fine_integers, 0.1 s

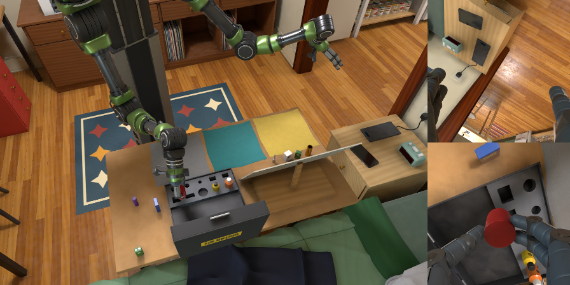R 599 -240 131, 0 0 -100, -78 62 0, 31, tips 0 -25 145, 12 23 146, -12 24 147. L 532 685 224, 33 34 -88, -94 6 -33, 126, tips 0 75 145, 12 -74 147, -12 -74 147. Base. Camera 1204 -511 1198, -51 38 -77, 63 78 -4
59904,-23989,13092,13633,-28283,56,3127,0,-2474,14471,1152,2309,14626,-1151,2416,14665,53200,68528,22433,-18659,18702,114,12610,0,7519,14543,1152,-7410,14652,-1151,-7410,14652,0,0,0

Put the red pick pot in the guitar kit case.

60723,-18635,12943,14847,-27650,62,1648,0,-1718,14248,1151,1627,14435,-1152,1624,14466,53192,68523,22439,-18651,18692,105,12610,0,7519,14543,1151,-7410,14652,-1152,-7410,14652,0,0,1
